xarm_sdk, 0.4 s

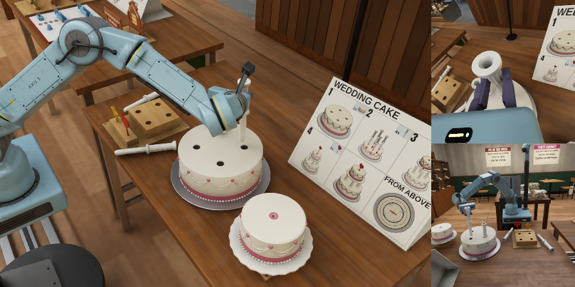R 668 -314 293, 83 47 -30, 50 -87 1, 21. Camera 114 -970 854, 43 63 -65, 82 -57 -1
arm.set_servo_cartesian([668.4, -314.2, 293.2, 178.0, -72.7, 31.7])
arm.set_gripper_position(249)

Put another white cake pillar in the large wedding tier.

arm.set_servo_cartesian([673.7, -320.6, 262.9, 177.7, -72.9, 31.9])
arm.set_gripper_position(2)
